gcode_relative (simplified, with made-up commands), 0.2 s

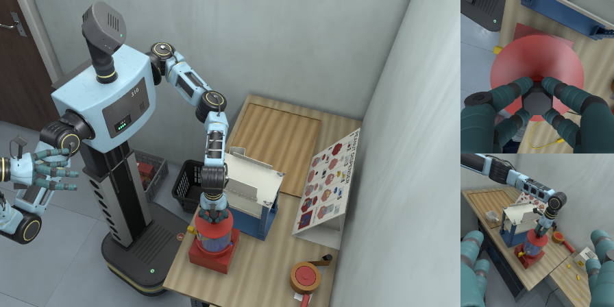R 247 -333 622, 51 75 -41, 85 -41 33, 112, tips 19 -66 131, 19 66 131, -19 66 131, -19 -66 131. L 520 -71 282, 0 0 -100, 84 54 0, 8, tips 19 12 131, 19 -12 131, -19 -12 130, -19 12 130. Base. Camera 938 -624 1480, -34 52 -78, 83 56 2

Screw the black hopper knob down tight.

T2 G91 G1 X0.0 Y0.0 Z0.0 A0.0 B-0.1 C-23.3 S0.0
